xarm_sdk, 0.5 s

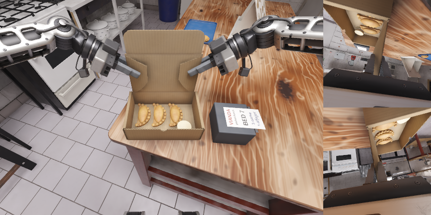R 504 -96 171, -1 82 -57, -100 -1 0, 7. L 500 80 171, 0 -82 -57, 100 0 0, 15. Base. Head 0 52. Camera 115 0 473, 62 0 -78, 0 -100 0
right.set_servo_cartesian([504.0, -96.5, 171.3, 179.7, 55.1, -89.6])
right.set_gripper_position(53)
left.set_servo_cartesian([500.4, 80.4, 170.7, 179.9, 54.9, 89.7])
left.set_gripper_position(115)
base.move(0.0, 0.0, 0.0)
head.move(0.0, 51.6)

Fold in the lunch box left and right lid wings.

right.set_servo_cartesian([505.9, -95.5, 171.3, 179.8, 55.1, -90.4])
right.set_gripper_position(31)
left.set_servo_cartesian([506.1, 78.6, 170.8, 180.1, 54.9, 89.7])
left.set_gripper_position(39)
head.move(0.0, 51.5)
